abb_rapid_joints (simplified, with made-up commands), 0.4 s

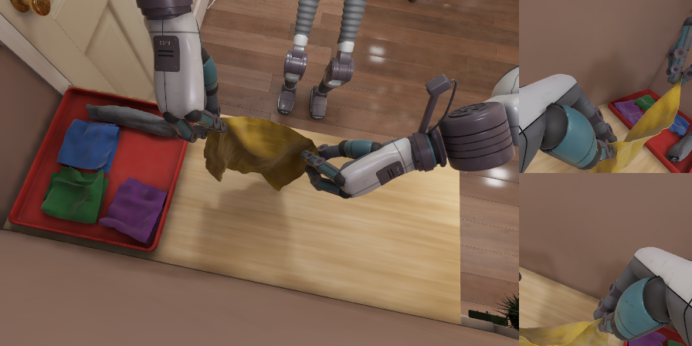R joints 140 62 -98 107 81 -64 56, 775 -268 336, 1 24 -97, 100 -6 -1, 0, tips 17 53 153, 30 61 154, 4 61 155. L joints 120 37 -92 93 116 -34 30, 776 -86 252, -36 -66 -67, -88 47 0, 0, tips 20 -52 153, 30 -64 155, 6 -62 154. Torso joints 401. Base. Camera 980 -177 765, -29 -1 -96, -14 99 3
T_ROB_R: MoveAbsJ [140.2,62.0,-97.8,106.6,81.4,-63.8,56.4], v10, fine, tool0;
T_ROB_R: g_MoveTo 0.0;
T_ROB_R: Set_thumb [17.4,52.7,153.0];
T_ROB_R: Set_index [30.4,60.7,154.4];
T_ROB_R: Set_middle [3.9,61.2,154.8];
T_ROB_L: MoveAbsJ [120.1,37.1,-92.4,93.0,116.4,-34.1,30.3], v10, fine, tool0;
T_ROB_L: g_MoveTo 0.0;
T_ROB_L: Set_thumb [19.9,-51.6,153.1];
T_ROB_L: Set_index [30.3,-63.8,155.3];
T_ROB_L: Set_middle [5.9,-61.7,154.1];
Set_torso [401.2];
Set_base [0.0,0.0,0.0];

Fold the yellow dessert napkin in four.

T_ROB_R: MoveAbsJ [139.6,62.4,-98.0,106.4,81.9,-62.8,52.8], v30, fine, tool0;
T_ROB_R: Set_thumb [26.3,88.5,135.9];
T_ROB_R: Set_index [28.1,37.0,142.9];
T_ROB_R: Set_middle [6.9,48.8,147.9];
T_ROB_L: MoveAbsJ [131.0,35.6,-101.0,95.8,105.0,-36.1,44.9], v150, fine, tool0;
T_ROB_L: Set_thumb [26.1,-86.9,136.1];
T_ROB_L: Set_index [28.1,-36.7,142.5];
T_ROB_L: Set_middle [6.8,-51.2,148.4];
Set_torso [400.3];
